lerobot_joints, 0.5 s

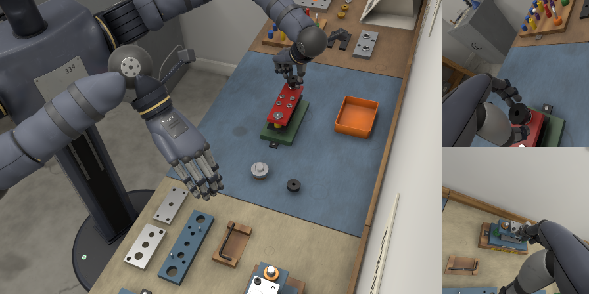R joints 103 10 -75 85 -115 97 -110, 573 37 312, 0 0 -100, 100 0 0, 96, tips 15 -12 123, 21 106 124, 4 106 125, -13 107 122, -28 104 102. L joints 122 70 -136 87 97 -112 173, 391 536 117, 0 0 -100, 95 -33 0, 39, tips 15 -20 125, 24 -74 125, 6 -74 125, -10 -43 56, -22 -42 51. Torso joints 713. Camera 1002 -218 915, -54 40 -74, 68 73 -10
{"right_j1.pos": 102.7, "right_j2.pos": 9.9, "right_j3.pos": -75.3, "right_j4.pos": 84.8, "right_j5.pos": -115.0, "right_j6.pos": 97.1, "right_j7.pos": -109.8, "right_grip.pos": 100, "right_thumb_x.pos": 14.9, "right_thumb_y.pos": -12.0, "right_thumb_z.pos": 123.1, "right_index_x.pos": 21.1, "right_index_y.pos": 105.6, "right_index_z.pos": 124.2, "right_middle_x.pos": 3.9, "right_middle_y.pos": 106.3, "right_middle_z.pos": 125.3, "right_ring_x.pos": -12.6, "right_ring_y.pos": 106.7, "right_ring_z.pos": 121.6, "right_little_x.pos": -28.2, "right_little_y.pos": 104.3, "right_little_z.pos": 102.2, "left_j1.pos": 121.7, "left_j2.pos": 69.6, "left_j3.pos": -135.8, "left_j4.pos": 87.3, "left_j5.pos": 97.0, "left_j6.pos": -111.8, "left_j7.pos": 172.6, "left_grip.pos": 41, "left_thumb_x.pos": 15.2, "left_thumb_y.pos": -19.8, "left_thumb_z.pos": 124.8, "left_index_x.pos": 24.0, "left_index_y.pos": -74.2, "left_index_z.pos": 125.4, "left_middle_x.pos": 6.2, "left_middle_y.pos": -73.6, "left_middle_z.pos": 125.0, "left_ring_x.pos": -9.7, "left_ring_y.pos": -43.3, "left_ring_z.pos": 55.8, "left_little_x.pos": -21.8, "left_little_y.pos": -41.6, "left_little_z.pos": 51.0, "t1.pos": 712.8}

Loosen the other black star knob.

{"right_j1.pos": 102.7, "right_j2.pos": 9.8, "right_j3.pos": -75.3, "right_j4.pos": 84.7, "right_j5.pos": -115.0, "right_j6.pos": 97.2, "right_j7.pos": -109.8, "right_grip.pos": 100, "right_thumb_x.pos": 14.9, "right_thumb_y.pos": -12.0, "right_thumb_z.pos": 123.1, "right_index_x.pos": 21.1, "right_index_y.pos": 105.6, "right_index_z.pos": 124.2, "right_middle_x.pos": 3.9, "right_middle_y.pos": 106.3, "right_middle_z.pos": 125.3, "right_ring_x.pos": -12.6, "right_ring_y.pos": 106.7, "right_ring_z.pos": 121.6, "right_little_x.pos": -28.2, "right_little_y.pos": 104.3, "right_little_z.pos": 102.2, "left_j1.pos": 123.5, "left_j2.pos": 79.4, "left_j3.pos": -131.6, "left_j4.pos": 106.7, "left_j5.pos": 70.3, "left_j6.pos": -109.5, "left_j7.pos": 140.4, "left_grip.pos": 42, "left_thumb_x.pos": 15.2, "left_thumb_y.pos": -19.2, "left_thumb_z.pos": 124.8, "left_index_x.pos": 24.0, "left_index_y.pos": -74.6, "left_index_z.pos": 125.4, "left_middle_x.pos": 6.2, "left_middle_y.pos": -74.0, "left_middle_z.pos": 124.9, "left_ring_x.pos": -9.6, "left_ring_y.pos": -39.2, "left_ring_z.pos": 63.1, "left_little_x.pos": -21.4, "left_little_y.pos": -40.0, "left_little_z.pos": 55.6, "t1.pos": 712.6}
